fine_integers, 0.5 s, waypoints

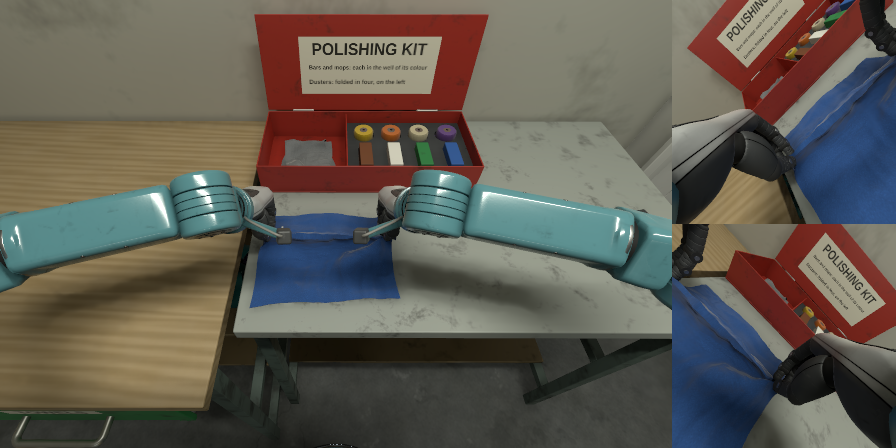R 498 -92 877, 0 0 -100, 100 7 0, 0, tips 15 44 122, 22 57 125, 4 57 124. L 498 128 876, 0 0 -100, -100 6 0, 0, tips 17 -43 122, 21 -57 125, 4 -55 124. Base. Head 0 52. Camera 145 0 1353, 62 0 -78, 0 -100 0
49844,-9229,87680,21409,22981,-36,0,1534,4439,12211,2151,5670,12453,447,5680,12422,49800,12761,87606,-21484,22921,20,0,1674,-4350,12247,2114,-5702,12492,405,-5499,12369,0,0,0,17,9016

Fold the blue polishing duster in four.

49265,-9225,91125,21411,22978,-40,0,1686,5456,11780,2055,4712,12075,459,5349,12284,49163,12754,91110,-21481,22920,20,0,1708,-5474,11812,2034,-4595,12077,432,-5351,12286,12,-11,-1,20,9014
